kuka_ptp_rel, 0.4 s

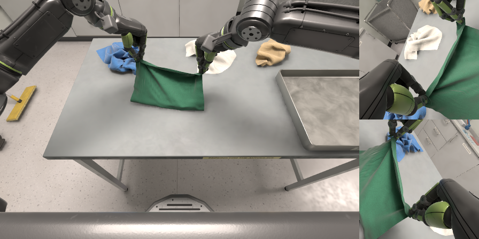R joints 98 40 -97 106 73 -55 38, 514 -77 950, 1 0 -100, 82 58 1, 0, tips 15 46 125, 25 48 125, 6 46 124, -10 43 56, -22 42 51. L joints 73 38 -59 89 79 -72 -5, 560 129 962, 0 -1 -100, -64 77 0, 0, tips 14 -38 124, 17 -50 125, 6 -45 62, -10 -43 56, -22 -42 51. Torso joints 373. Base. Head 0 58. Camera 92 0 1327, 53 0 -85, 0 -100 0

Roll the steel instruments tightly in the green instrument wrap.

R: PTP_REL {A1 -3.42, A2 -1.83, A3 -1.03, A4 -6.62, A5 -0.42, A6 3.85, A7 -4.32}
R: GRIP(0.3)
L: PTP_REL {A1 -1.69, A2 -4.52, A3 -1.01, A4 -9.23, A5 -1.29, A6 3.54, A7 -5.74}
